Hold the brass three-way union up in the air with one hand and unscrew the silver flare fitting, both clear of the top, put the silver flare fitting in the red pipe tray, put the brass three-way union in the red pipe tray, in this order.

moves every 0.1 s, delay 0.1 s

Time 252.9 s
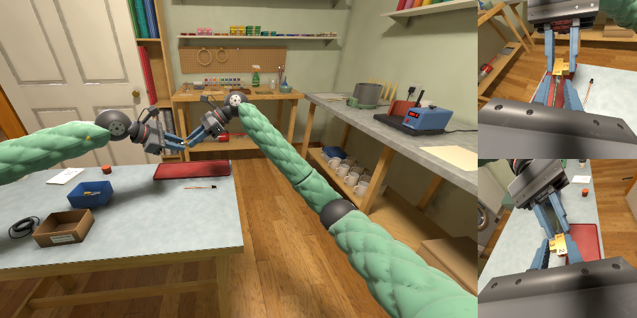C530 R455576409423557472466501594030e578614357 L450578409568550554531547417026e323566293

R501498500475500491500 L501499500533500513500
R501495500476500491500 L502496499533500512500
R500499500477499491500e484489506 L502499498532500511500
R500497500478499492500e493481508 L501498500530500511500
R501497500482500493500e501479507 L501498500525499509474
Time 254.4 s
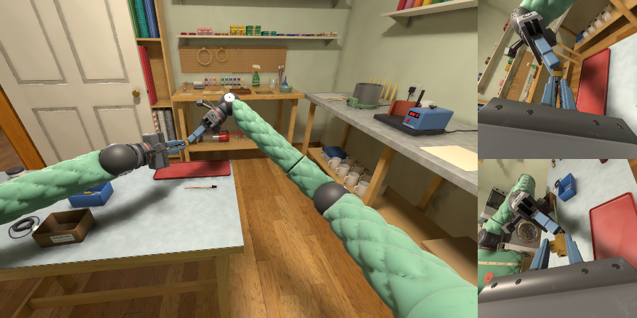C530 R455575409433548443471554580030e574603362 L451577409559519579512594469010e322581286

R502498498526500510500 L501500500466499488500
R502499498527499510500 L501500500464499487500e508491516
R502499498528499510500 L501500499463499486500
R502500498530499511500e517513492 L502500498461500485500
R502499499531499512500 L502499498459500485500
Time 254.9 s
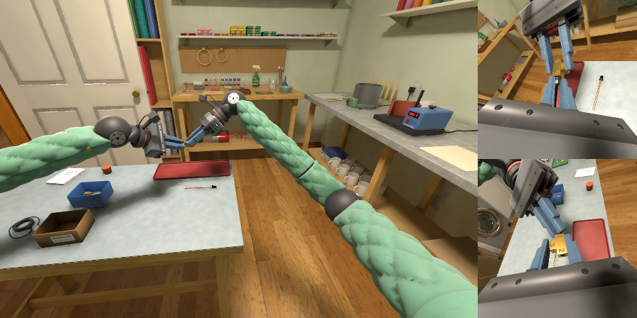C530 R455576409424557470467504594030e583607359 L450577409567549556529552420010e323569292

R502499499531499512500 L503499498458499485500
R502499500532500513500 L503499498457499484500
R501499500532500513500 L503499497458499484500
R501500500533500513500 L502499497457500484500
R501499500533500513500 L502499497458500484500
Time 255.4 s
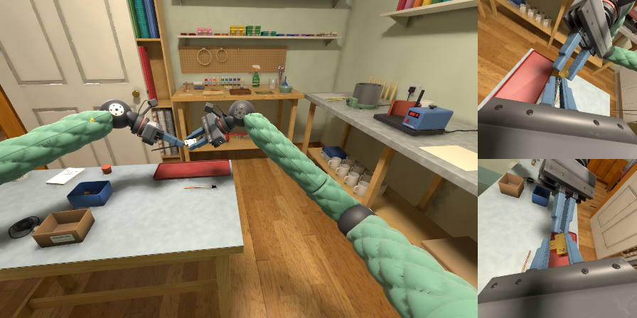C530 R455577408412548501471446579030e593618352 L450577409582555514533473410010e330571302

R501499501530500512500 L503499497461500485500
R501499501525500510500 L503499497468500488500
R501498500517500508500 L502499498477500492500
R500498499509501505500 L502499498488500496500
hold
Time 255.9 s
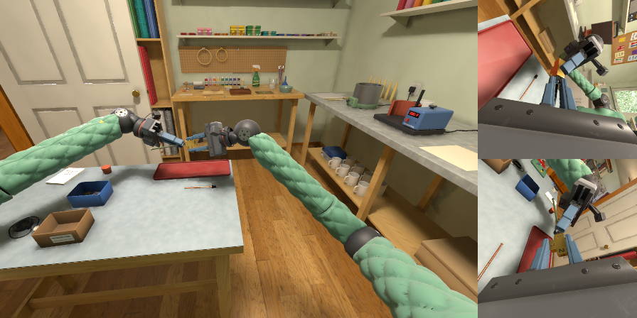C530 R455577409405527519484411543030e596631343 L450576408593533485520419445010e336578308

hold
hold
R501498500 L502500499500500501516
hold
hold
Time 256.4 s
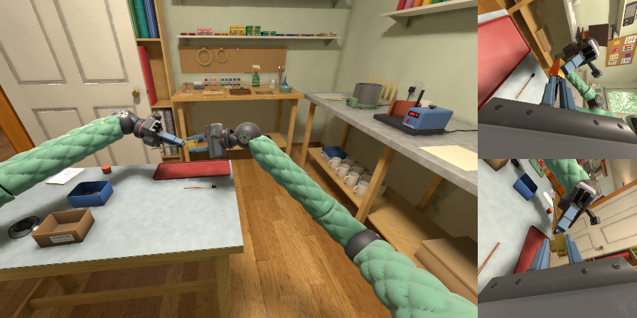C530 R455577409405525520485410541030e596632342 L450576408593532483519417448012e336579309

hold
R500498499497500499500 L501499499505499501500
R501498498489499496500 L501499499515499505500e498494499
R501497498479499492500 L501499499527500510500
R501496498470500489500 L501498500539500515500
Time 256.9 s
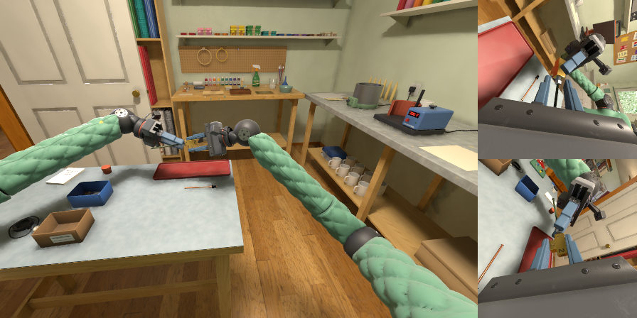C530 R455577409406530517482415550030e596630343 L451577408592538489523426437026e335578308

R501496498465500486500e487466523 L500498501547500518500
R502495498463500485500e484465523 L500498500549500519500
R502495499462500486500e481469521 L500497500549499519500
R501496499462500486500 L501498500550499519500
R501496500465500486500 L501498500547500518500
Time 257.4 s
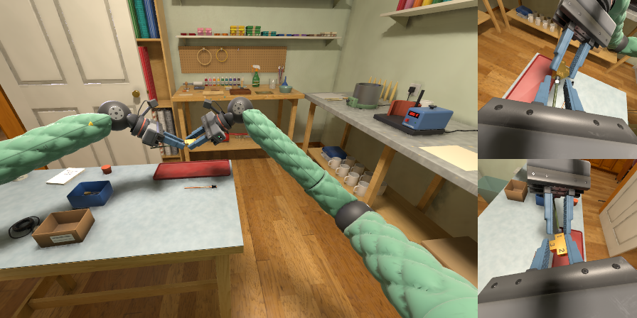C530 R455576409417554488467471590030e590614354 L451577409575557533535509407026e328570299

R501496500469500488500 L501497500542500516500e490495485
R501496499471500489500 L501498500539499515500
R501497500473500490500 L501497499537500514500
R500496500474500490500 L501499499535500513500
R500498500474500490500 L501498499534500513500
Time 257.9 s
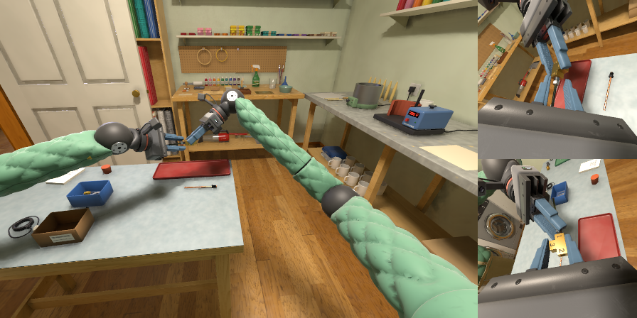C530 R455575409429555456467530590030e580604361 L451576409562536570521578441026e322570290

R501498500476500491500 L501498500531500512500
R501498500478500492500 L502498499530500511474e505539495
R501497500485500495500 L501499499521499507500
hold
hold
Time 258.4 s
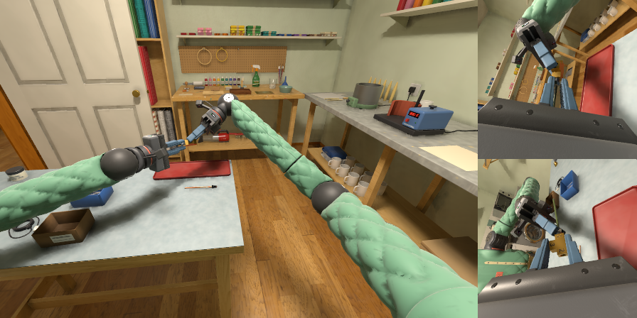C530 R455575409436544437474564572030e572602362 L451576408557510581506598484010e322586285

hold
R501498499505500503500 L501499500493500498500
R501498499512500505500 L501499500484500494500
R502498498518500507500 L501499500476500491500
R502498497523500509500 L501499500470500489500
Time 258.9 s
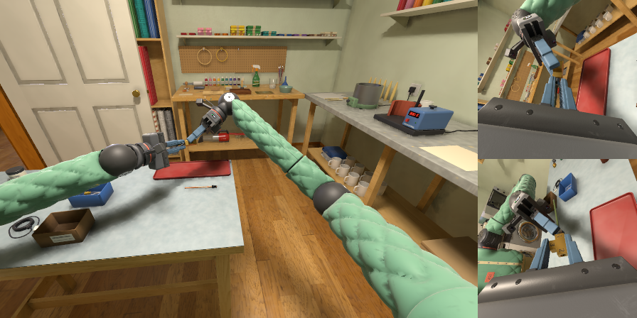C530 R455575409433548443471554579030e574602362 L451576408558518579512594469010e322583286

R502498497525500510500 L501499500466500488500e502461513
R502499498526499510500 L501499500465499487500
R501499498526499509500 L501499500465499487500e509495516
R501500498528499510500 L501500500464499487500
R502500498530499511500 L501499499461499486500
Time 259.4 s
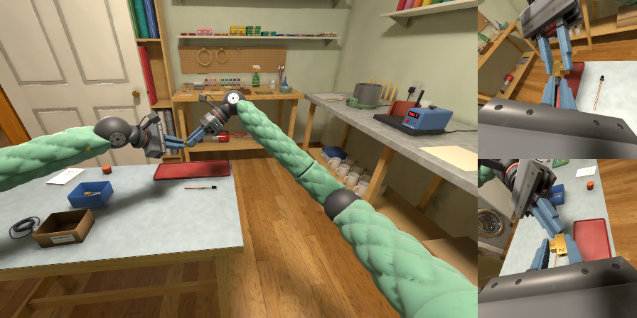C530 R455576409424557469466507594030e582607359 L451577409566548557529555421010e322568291

R502500498531499512500 L502500499459499485500
R502499499531499512500 L502499499459499484500
R501500500530500512500 L502499498460499485500
R501500500530500512500 L501499498460500485500
R501499501530500513500 L502499497460500485500
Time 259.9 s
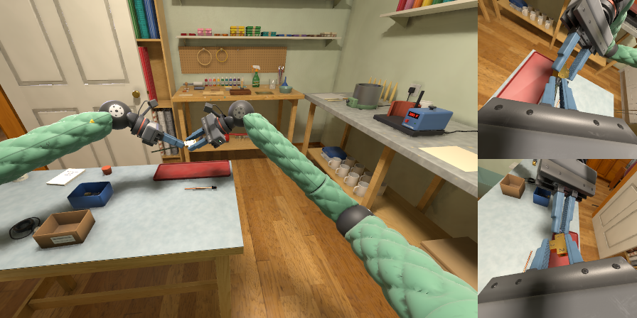C530 R455577408413549499470449580030e591617353 L450577409581556517534479408010e329571301

R501500501531500513500e510529483 L501500497459500485500
R501499501531501513500 L502499497460500485500e516516518
R501499501531501513500 L501499497459500485500
R501498501531501513500 L500498498459499485500
R501499501531500513500 L500500498459499485500
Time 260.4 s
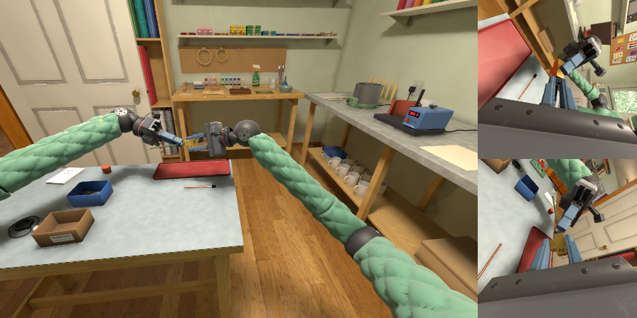C530 R455577409405524520485409538030e596630343 L450575408594530482518415450010e335576308

R501499501526500511500 L500500498466500487500
R502499501520500508500 L499500498473500490500
R501498500511501505500 L500499499485500494500
hold
R500499498501500501500
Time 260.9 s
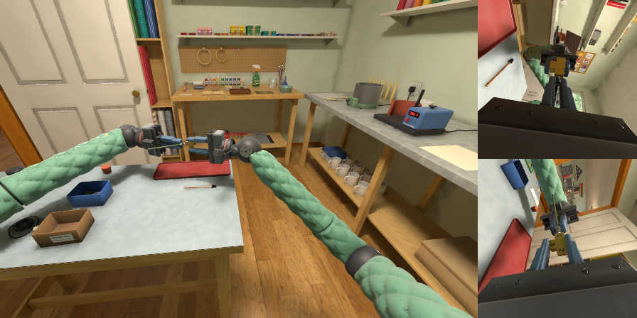C530 R455577409403502526499400503030e596642335 L450576408597502475501400495010e338585309

R501499499
R501499499
L500499499
L499499498
R502498499 L498498498
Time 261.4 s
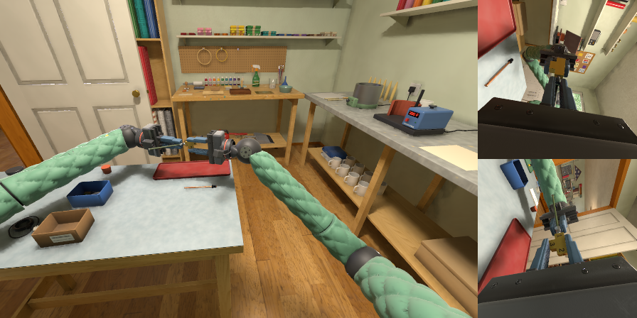C530 R455577409403501525499400503030e596642334 L449576408597503475501400495010e338586309

R504498500 L496498497
R506499501499500500500 L494500497502500501500e500496501
R506501502496500499500 L494503499507500504500e501496502
R507502504492500497500 L495506503513499506500e503496505
R507506507487501496500 L500513508522499510500
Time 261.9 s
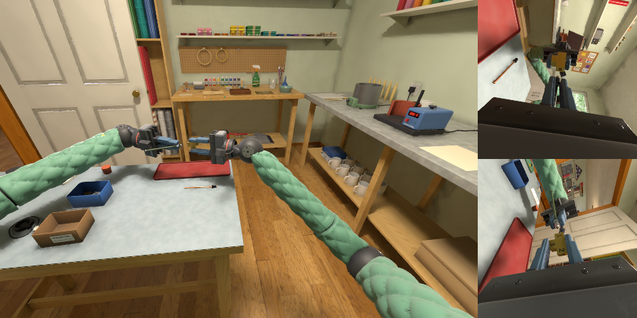C530 R457578411403504525498400507030e597642334 L446577407597507475505401488010e337584308

R507509509481501494500 L504518514530498513500
R506512510476501493500 L507521518534498516500
R507513511474502492500 L507521519536497517500
R507514511473502491500 L507521521538497517500
R507514510473502491500 L506520522538497517500e501495502
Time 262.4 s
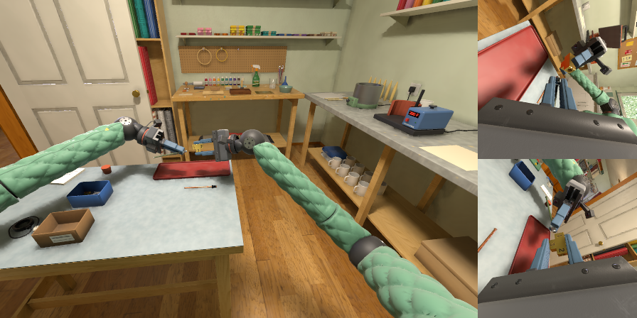C530 R460585416406525522487412546030e599635339 L448588416591541493528427437010e337580310

R507513510472502491500 L506520522537497517500e501496502
R507513510473502491500 L505519521536497516500e501498502
R507513510473502491500 L505521519532498514500e502503502
R507513509472502491500 L504523515525498511500e502506501
R507512509473502492500 L503524509516498507500
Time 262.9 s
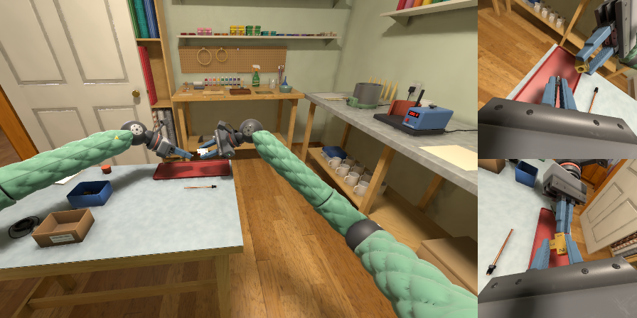C530 R463593422412547506478448583030e597626346 L451600427577557528543487410010e336577309

R507512509473501492500 L502525504509499504500
R506511507475501492500 L502521501
R505507506479501493500 L501515499501500500500
R505505504485501495500 L501508498
R504503503490501497500 L501503499500500500516
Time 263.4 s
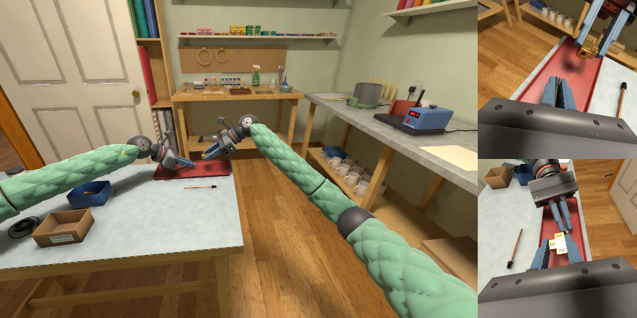C530 R466600426419556484476493597030e592619351 L451612429574557536544500410010e336582307

hold
L501499499
R501498499500500500500
hold
hold
R501499499
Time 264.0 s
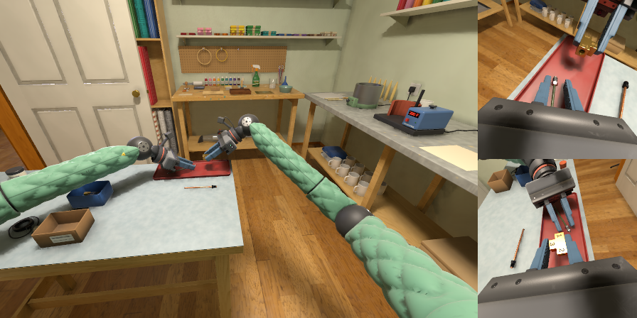C530 R466601427420557482477499597030e591617352 L451612429574557536544500410026e336582307

hold
hold
R501501499 L500495499
R501504499 L499491498
R501510499e497503499 L497483497
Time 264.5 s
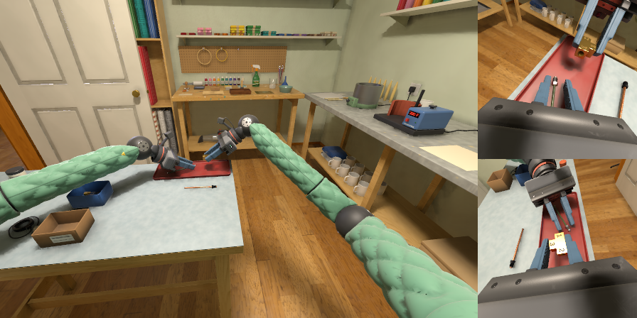C530 R466602427420557482477499597030e591618352 L451612429574557536544500410026e336582307

R501514499 L494476495
R501515499 L489467493
R501515499 L485460491
R501511499 L483459490
R501508499 L484462491
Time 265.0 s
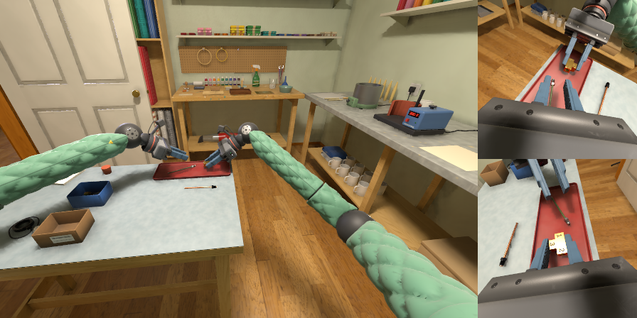C530 R466610427420557482477499597030e592621350 L446597426574557536544500410026e332577304

R501504500 L488472493
R501502500500500500518 L493482495
L497490497
hold
hold
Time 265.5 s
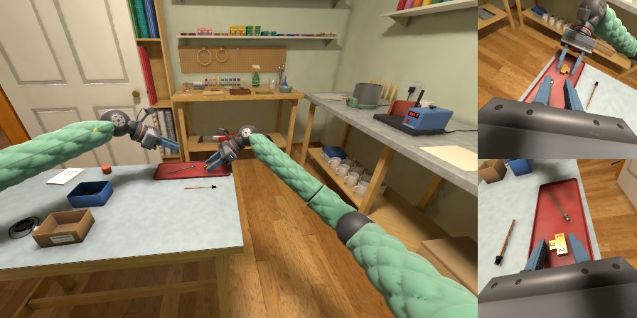C530 R466612427420557482477499597048e591622350 L440587424574557536544500410026e329572301

hold
hold
R502495499
R503491499 L501498499
R506483500
R509476501
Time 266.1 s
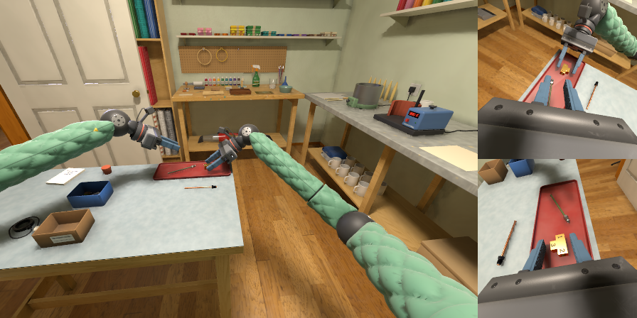C530 R467610427420557482477499597048e592622350 L441587424574557536544500410026e329572301

R514467502
R518461503
R520459504
R519464504
R515472503
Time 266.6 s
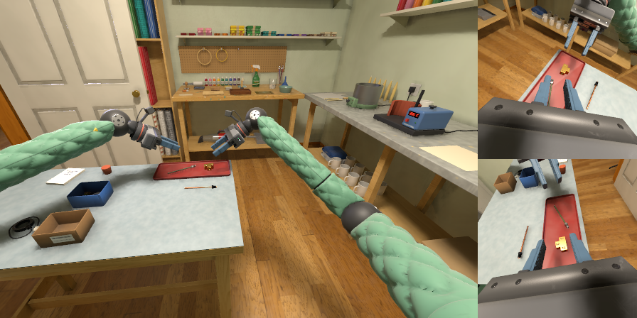C530 R475592429420557482477499597048e595614353 L440587424574557536544500410026e329572301

R510482502
R505490500
hold
hold
hold
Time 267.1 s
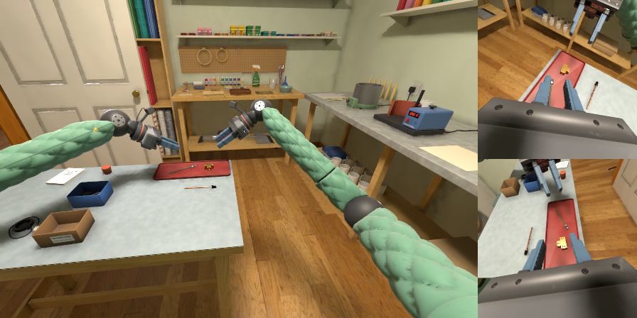C530 R478586430420557482477499597048e596610354 L440587424574557536544500410026e329572301

hold
hold
hold
hold
hold
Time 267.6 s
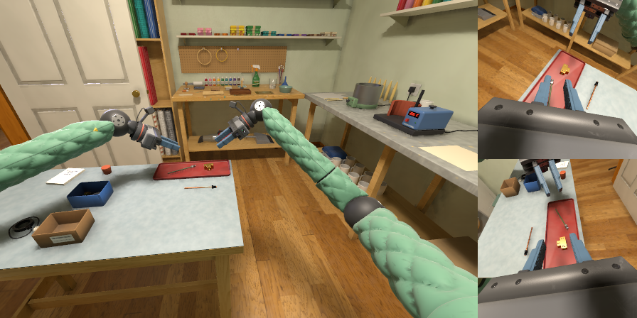C530 R478586430420557482477499597048e596610354 L440587424574557536544500410026e329572301

hold
hold
hold
hold
hold
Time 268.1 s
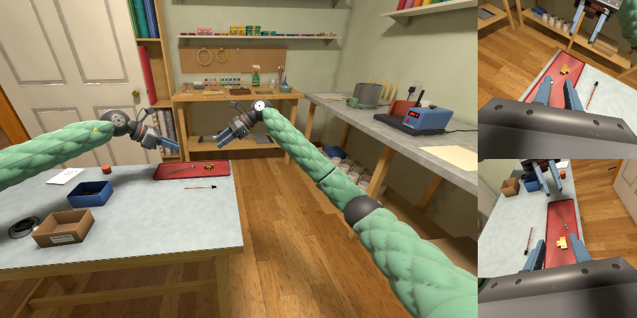C530 R478586430420557482477499597048e596610354 L440587424574557536544500410026e329572301

done
